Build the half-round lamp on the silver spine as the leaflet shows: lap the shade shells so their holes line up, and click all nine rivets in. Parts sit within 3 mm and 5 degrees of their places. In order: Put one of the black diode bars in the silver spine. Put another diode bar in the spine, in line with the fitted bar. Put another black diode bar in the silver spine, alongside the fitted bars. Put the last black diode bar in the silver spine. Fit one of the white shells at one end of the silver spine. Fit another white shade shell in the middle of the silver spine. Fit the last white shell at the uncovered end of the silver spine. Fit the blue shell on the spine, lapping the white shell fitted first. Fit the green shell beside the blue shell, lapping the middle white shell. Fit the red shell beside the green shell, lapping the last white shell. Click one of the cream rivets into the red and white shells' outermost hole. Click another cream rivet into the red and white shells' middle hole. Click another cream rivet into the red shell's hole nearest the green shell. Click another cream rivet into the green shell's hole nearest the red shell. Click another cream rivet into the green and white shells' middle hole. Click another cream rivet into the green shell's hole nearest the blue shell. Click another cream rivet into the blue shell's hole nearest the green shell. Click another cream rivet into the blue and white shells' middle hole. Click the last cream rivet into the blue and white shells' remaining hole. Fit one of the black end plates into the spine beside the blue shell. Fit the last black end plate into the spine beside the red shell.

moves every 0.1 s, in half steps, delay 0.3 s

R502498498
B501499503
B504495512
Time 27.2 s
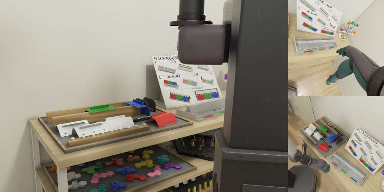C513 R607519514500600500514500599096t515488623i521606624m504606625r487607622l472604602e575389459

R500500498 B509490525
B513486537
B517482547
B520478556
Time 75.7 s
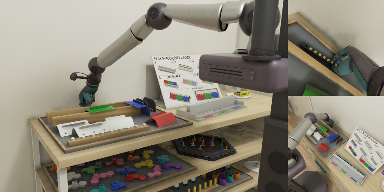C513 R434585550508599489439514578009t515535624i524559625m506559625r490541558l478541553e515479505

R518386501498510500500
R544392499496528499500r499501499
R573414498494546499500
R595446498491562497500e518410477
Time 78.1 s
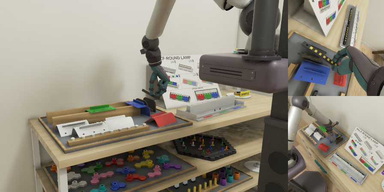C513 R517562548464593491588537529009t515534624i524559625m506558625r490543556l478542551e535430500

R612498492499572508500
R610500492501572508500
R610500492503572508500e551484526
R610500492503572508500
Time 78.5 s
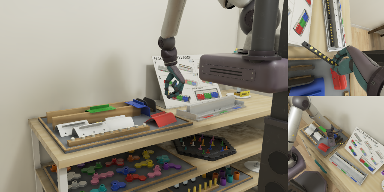C513 R535562547459591506591541492009t515534624i524559625m506558625r490543556l478542551e541426503

R610500492503570508500
R608508492505570507500
R604522491505568507500
R586552492503558506500t501517494
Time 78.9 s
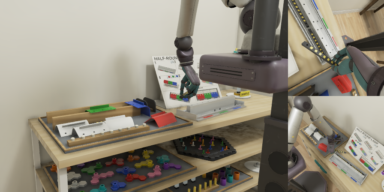C513 R550563547460589521581545462009t515534624i524559625m506558625r490543556l478542551e548424506

R564578493503544504500
R540588495502526502500
R520580497
R510554496
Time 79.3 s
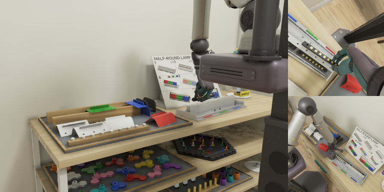C513 R567569546468587538559549436009t515535624i524559625m506558625r490543556l478542551e557427515

R504528497
hold
hold
hold
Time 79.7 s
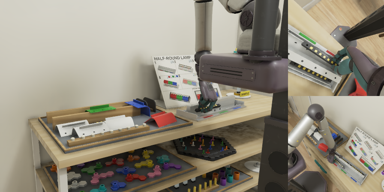C513 R569579546470587540555550433009t515535624i524559625m506558625r490543556l478542551e558435522

hold
hold
hold
R500500500
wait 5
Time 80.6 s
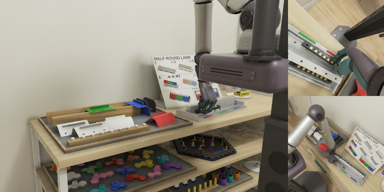C513 R569580546470587540555550433009t515535624i524559625m506558625r490543556l478542551e557436523

hold
R500500500493496497500t500517494i499492497m500491495
R496502503487492492500
R495504505484490490500
R495506507487492492500
R499508504491494495500
R500508502
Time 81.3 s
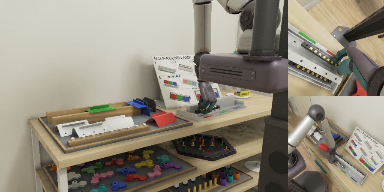C513 R569581547471589535558546433009t515535624i524559625m506558624r490543556l478542551e554438522

R500506500
hold
hold
R502500500
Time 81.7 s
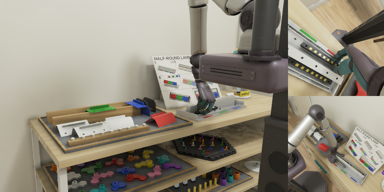C513 R568582547472591530561541432009t515535624i524559625m507558624r490543556l478542551e552440523

hold
hold
hold
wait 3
R502492498
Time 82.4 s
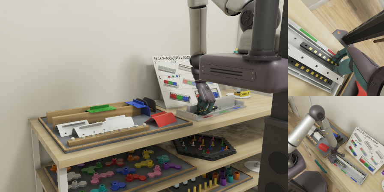C513 R568582547473591530561541432009t515535624i524559625m507558624r490543556l478542551e552440523

R503484495
hold
hold
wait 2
Rt502517495
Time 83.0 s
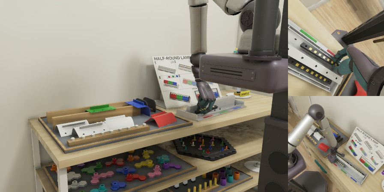C513 R568581547472591530561541432009t515535624i524559625m507558624r490543556l478542551e552439522

hold
hold
R500502500498504500500
R498506502498508500500
R500508502498508502500
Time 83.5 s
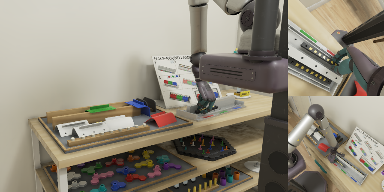C513 R568581547472591530561541432009t515534625i524559625m507558624r490543556l478542551e552439522

R500510500
hold
hold
R502500500
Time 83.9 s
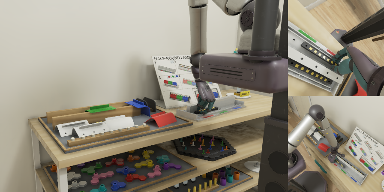C513 R568582547473592530559540430009t515534625i524559625m507558624r490543556l478542551e553440523

hold
hold
Rt501509497i499496499m500495498
Rt500501500i500499500m500499500
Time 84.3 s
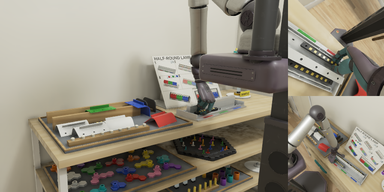C513 R568582547473591530558540430009t515534625i524559625m507558624r490543556l478542551e553440523

Rt500498500i500502500m500502500
Rt500497500i500504500m500504500
R502498500
Rm500501500
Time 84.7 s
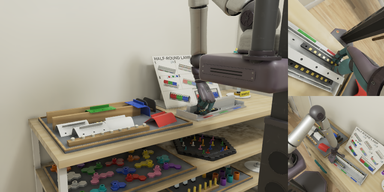C513 R568582547473591530558540430011t515533625i524559625m507559625r490543556l478542551e553440523

hold
Ri501503501
Rt500498500i501504501
R502498498
R502496498
R502494498i501505500
R503490495
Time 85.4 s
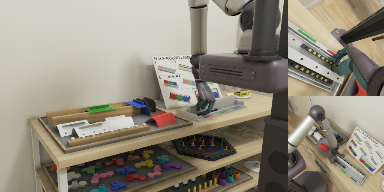C513 R568582547473591530558540430015t515531625i524561625m507561624r490543556l478542551e553440523

R505486495e507486495
R505484495t500499500i500499500e507486495
Rt500501500i499497500m500501500r500500503l500499501e505490495
Rm500501501r500497506l501498505
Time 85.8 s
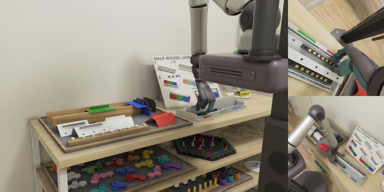C513 R568581547473591530558540430018t515530625i525565625m507561624r490543556l478542551e553439523

Rr500499504l500499504
Rr500497504l500499503
R502498498r500498503l501498503
Rr500498503
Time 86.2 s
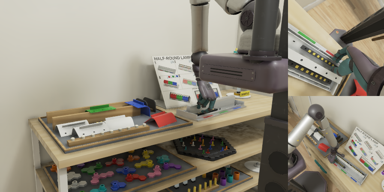C513 R569579546473591530558540430017t515530625i524563625m507562625r490542559l478540552e554438522

R503486495t500489500i500512500m499512500r500500502l501499502
R507464493t500477500i500524500m499524500r500501502l500500501
R496444487500494498500t500472500i500528500m500529500l500501501
R470432481500484498500t500474499
R436442470499470496500l501501501
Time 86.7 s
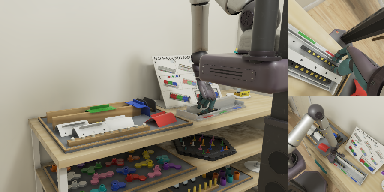C513 R569578546473591530558540430028t515526625i524569625m506568625r490539564l479538558e554436521

R404462459497458494500t500496499e442470433
R383482453497448494500l500500501
R370492449497442494500
R367498445497440494500
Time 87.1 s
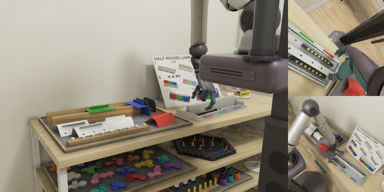C513 R565570544472592528564540434078t515499624i524592625m507593625r490540566l479539559e552430514

R365498445497440492500
R365498443497440492500
R365498445497440492500
R365500445499440494500e444516434
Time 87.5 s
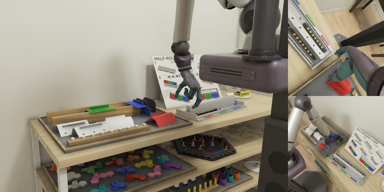C513 R542568535468593515584536459078t515500624i524593625m507593625r490540566l478539559e537428500

R363500446501440494500
R363500446501440494500
R363498444501438494500
R365498443501438494500
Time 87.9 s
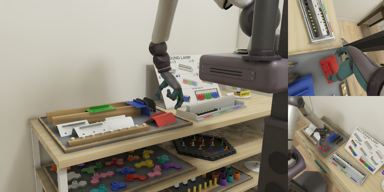C513 R523568527469595504594532485078t515500624i524593625m507593625r490540566l478539559e529430491

R363498446501440494500
R363498446503440493500
R363498446503440493500e462542454
R363498444505440495500e462546456
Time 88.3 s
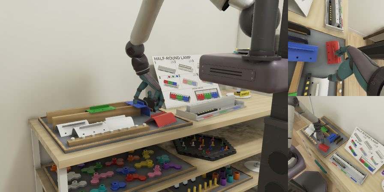C513 R501568518473596495594528518078t515500624i524593625m507593625r490540566l478539559e521434481

R365498443505440495500
R363498442506438497500
R363498444506438497500
R367502445506440497500
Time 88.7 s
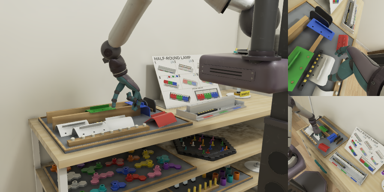C513 R476568508481597487582523552078t515500624i524593625m507593625r490540566l478539559e513443471

R371508446506444497500
R397516454504454497500
R432524471504470497500
R465528486502484500500
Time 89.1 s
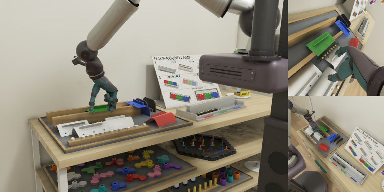C513 R454568499488598485561520577078t515500624i524593625m507593625r490540566l478539559e507453464

R485530492500492502500
R493526495500496502500
hold
hold
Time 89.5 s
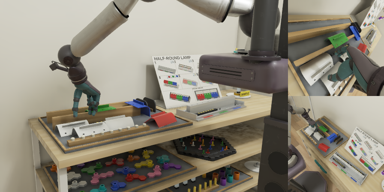C513 R442572494492599485547517587078t515500624i524593625m507593625r490540566l478539559e504462462

hold
hold
hold
hold
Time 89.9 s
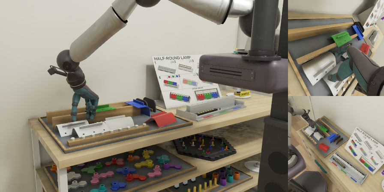C513 R441575494492598485546517587078t515500624i524593625m507593625r490540566l478539559e503464462

hold
R504498499
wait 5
R502506500
R504516497
R504524497
R504528497
R502528500
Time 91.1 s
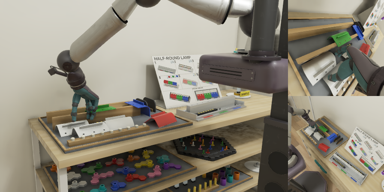C513 R442576494492598485546517587078t515500624i524593625m507593625r490540566l478539559e503464462

R502528500
R505520503
R509510505
R514502510
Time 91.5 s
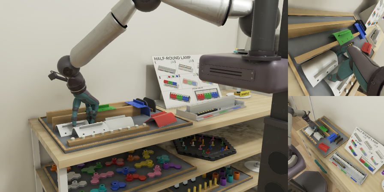C513 R442581494492598485546517587078t515500624i524593625m507593625r490540566l478539559e502468462

R518498513
R521496519
R526498522
R528498524
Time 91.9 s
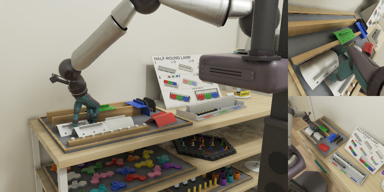C513 R443582495492598485546517587078t515500624i524593625m507593625r490540566l478539559e502468463

R531498525
R531498527
R529496526
R521498519
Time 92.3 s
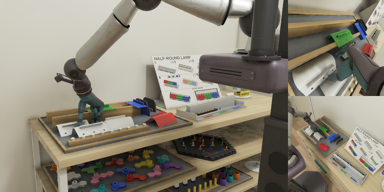C513 R446582498492598485546517587078t515500624i524593625m507593625r490540566l478539559e503466464

R514498510
hold
hold
Rm499500500
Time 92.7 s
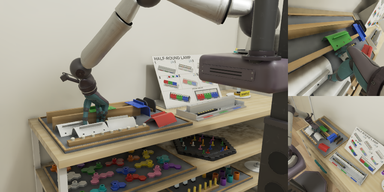C513 R450582502492598485546517587078t515500624i524593625m507593625r490540566l478539559e504463465

hold
Ri499501501
hold
R502496500i499501500e501500506
R500480498e505488505
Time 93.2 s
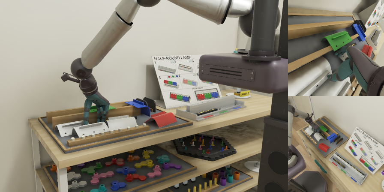C513 R450582502492598485546517587078t515500624i524593625m506593625r490540566l478539559e504463465

R500460498e509474503
R506434501502504500500i501500500e514454500
R520418509504512497500
R543430527507530493500
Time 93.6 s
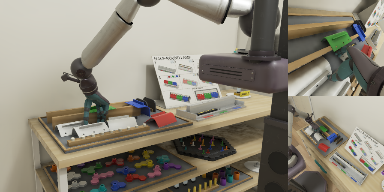C513 R450581502492598485546517587079t515500624i523594626m506593625r490540566l478539559e504461466

R566456544511546490500
R582480553512558488500
R589490558514562486500
R591496560514564486500
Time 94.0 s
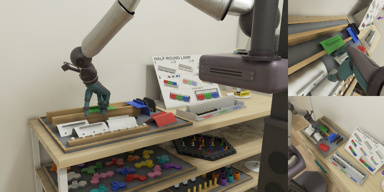C513 R453571504492599487551515585079t515500624i524594626m506593625r490540566l478539559e507455466

R591498562513564484500
R589498562511564482500
R589498562509564482500
R589500562507566481500
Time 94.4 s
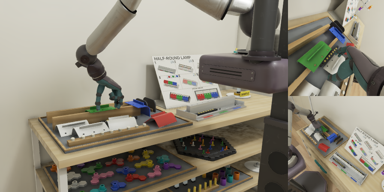C513 R466568513497600496577505564079t515500624i524594626m506593625r490540566l478539559e507454468

R587502563505564481500
R585518561505562481500
R576534554503554483500
R557542537502540488500
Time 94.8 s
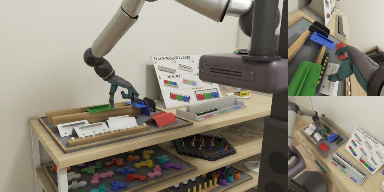C513 R482568525507600501596493528079t515500624i524594626m506593625r490540566l478539559e507460478

R534540521
R516536510502510498500
R509532505
R506524501500502500500
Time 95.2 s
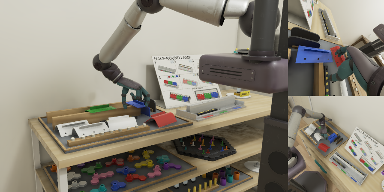C513 R493573532516599500599484502079t515500624i524594626m506593625r490540566l478539559e508467486

hold
hold
hold
R502498500
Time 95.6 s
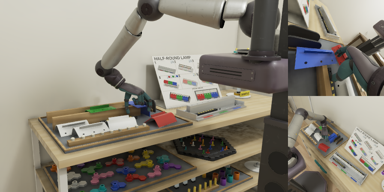C513 R495579533517599499598483497079t515500624i524594626m506593625r490540566l478539559e508473489

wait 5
R504512499
R504522499
R506522499
R505514495
R507504493
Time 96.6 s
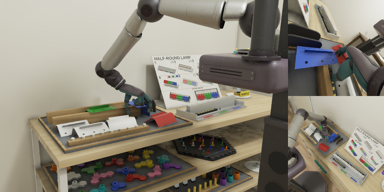C513 R495580534517599499598483497079t515500624i524594626m506593625r490540566l478539559e507475489

R508500488
R510498484
R513498482
R512498484e500490500
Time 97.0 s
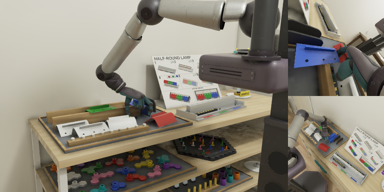C513 R496582533517599499598483497079t515500624i524594626m506593625r490540566l478539559e507475489

hold
hold
hold
hold
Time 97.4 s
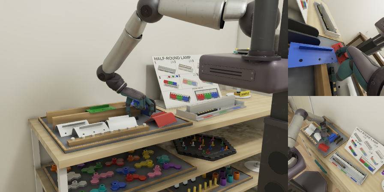C513 R497582530517599499598483497079t515500624i524594626m506593625r490540566l478539559e507473488

R502486502t500508501i500495500m501494500
R500472502t500514501i500489500m501488500
R500452502t500513500i500489500m500488500
R500440502t500510500i500489500m500488500
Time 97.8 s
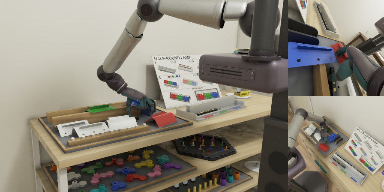C513 R497582530517599499598483497079t515500624i524594626m506593625r490540566l478539559e507473488

R500438502t500509500i500489500m500488500
R502444500t500509500i500488500m500488500
R504462499t500509500i500487500m500488500
R504478499t500510500i500494500m500494500
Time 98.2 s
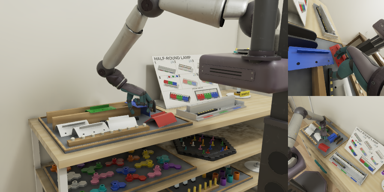C513 R497576531517599499599483497052t515514625i524581626m506580625r490540566l478539559e508468487

Rt500504500i500494500m500496500
Rt500505500
Rt500503499i499496499m500497499
Rt500509497i499495498m500495498r500500498l501501498
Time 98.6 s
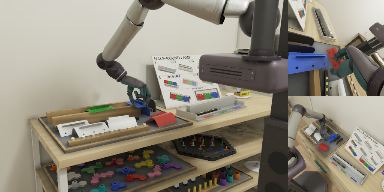C513 R497569531517599499598483497027t515524625i524567626m506566626r490540566l478539559e509463486

Rt500501500i500501500m500500499r500500501l501500500
Ri500502501m500502501r500500501 B500505500
Rm500503501l500500501 B500513500
B500522500
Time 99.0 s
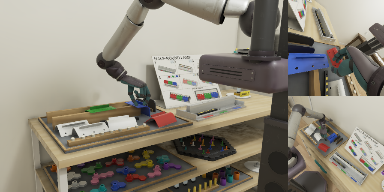C513 R497569531517599499598483497015t515532623i523562624m506562624r490540565l479539558e509463486

B500530500
B500538500
B500545500
B500551500
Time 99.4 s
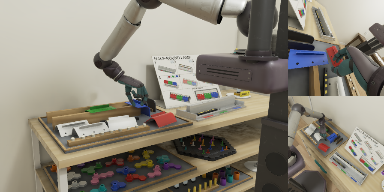C513 R491569527517599499598483497020t515529625i523564626m506564625r490540566l479539559e501463481

B500556500
B500560500
B501563500
B501564500
